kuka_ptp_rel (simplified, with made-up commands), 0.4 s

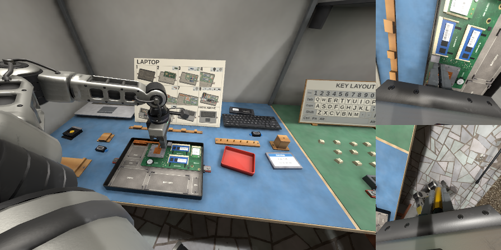R joints 97 78 -71 132 -70 108 81, 289 -290 195, 0 0 -100, -39 -92 0, 16. L joints 106 78 -119 119 -93 77 -19, 352 341 31, 0 -1 -100, -87 -50 0, 4. Torso joints 300. Base. Head 36 39. Camera 109 50 423, 63 46 -63, 59 -81 0

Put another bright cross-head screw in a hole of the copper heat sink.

R: PTP_REL {A1 0.01, A2 0.06, A3 0.02, A4 0.04, A5 0.02, A6 -0.01, A7 -0.02}
R: GRIP(0.0)
L: PTP_REL {A1 0.41, A2 0.15, A3 0.40, A4 0.18, A5 0.46, A6 0.77, A7 -0.05}
L: GRIP(16.3)
